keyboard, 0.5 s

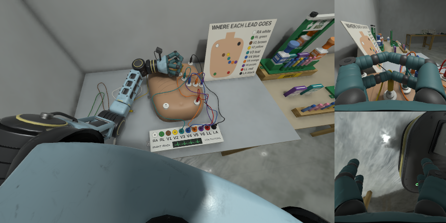R 239 930 -258, -2 100 -5, -96 0 28, 112, tips 19 -66 131, 19 66 131, -19 66 131, -19 -66 131. L 84 383 475, 99 -12 5, 5 0 -100, 0, tips 19 2 108, 19 -7 111, -19 -4 106, -19 9 106. Base. Head 20 62. Camera 1359, 0 88 47, 100 0 0

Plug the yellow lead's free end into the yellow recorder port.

L> a2 f2 w1 j2
